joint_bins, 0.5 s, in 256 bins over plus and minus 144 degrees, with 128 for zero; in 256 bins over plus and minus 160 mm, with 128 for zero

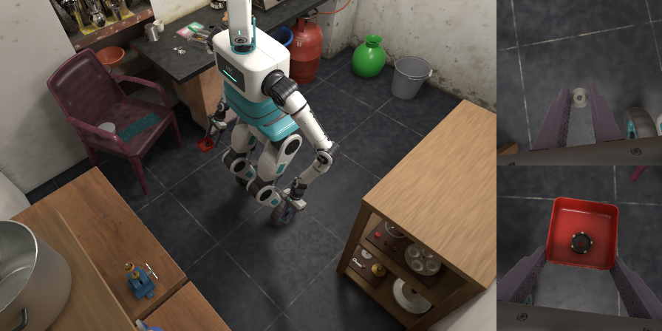R joints -37 28 -20 71 -72 -8 -75, 143 -351 426, 48 0 -88, 1 -100 0, 90. L joints -19 46 -63 72 -51 -27 -57, 125 366 417, 39 3 -92, 9 -100 0, 25. Torso joints 335. Base. Camera 741 1036 2040, -33 -53 -79, -81 58 -5

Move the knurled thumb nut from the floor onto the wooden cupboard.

128 128 128 128 128 128 128 173 128 128 128 128 128 128 128 0 128 145 128 128
